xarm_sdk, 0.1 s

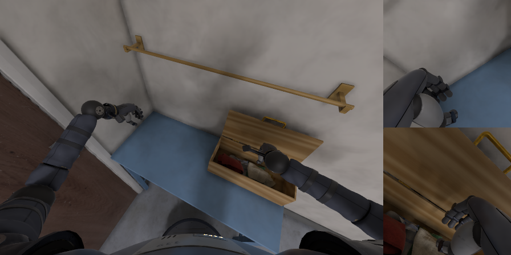R 440 -328 194, 5 -3 -100, 87 -48 5, 28, tips 15 25 124, 21 68 125, 4 68 125, -13 69 122, -28 70 109. L 604 273 278, 8 -14 -99, -88 45 -14, 24, tips 15 -27 124, 21 -66 125, 4 -66 126, -13 -66 122, -28 -69 109. Base. Head 0 52. Camera 125 0 836, 61 0 -79, 0 -100 0
right.set_servo_cartesian([439.7, -327.7, 193.7, 176.9, 0.2, 61.0])
right.set_gripper_position(247)
right.move_thumb(15.0, 25.3, 124.1)
right.move_index(21.1, 68.2, 125.4)
right.move_middle(4.1, 68.2, 125.3)
right.move_ring(-12.8, 68.9, 121.9)
right.move_little(-27.8, 70.4, 109.3)
left.set_servo_cartesian([603.8, 273.2, 277.8, -172.0, -4.7, -117.9])
left.set_gripper_position(214)
left.move_thumb(15.3, -27.3, 124.2)
left.move_index(20.9, -66.4, 125.3)
left.move_middle(3.9, -66.4, 125.5)
left.move_ring(-12.7, -66.4, 121.9)
left.move_little(-27.8, -68.6, 109.4)
base.move(0.0, 0.0, 0.0)
head.move(0.0, 52.1)

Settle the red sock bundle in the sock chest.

right.set_servo_cartesian([441.2, -325.2, 192.6, 176.9, 0.1, 61.0])
right.set_gripper_position(245)
right.move_thumb(15.2, 25.6, 124.0)
right.move_index(21.1, 67.4, 125.9)
right.move_middle(4.1, 68.2, 124.9)
right.move_ring(-12.8, 66.9, 121.9)
right.move_little(-27.8, 68.4, 109.3)
left.set_servo_cartesian([603.8, 273.1, 277.9, -172.0, -4.8, -117.9])
left.set_gripper_position(217)
left.move_thumb(15.2, -26.4, 125.0)
left.move_index(20.8, -66.6, 125.5)
left.move_middle(3.9, -66.5, 125.5)
left.move_ring(-12.6, -66.4, 121.9)
left.move_little(-27.9, -68.5, 109.6)
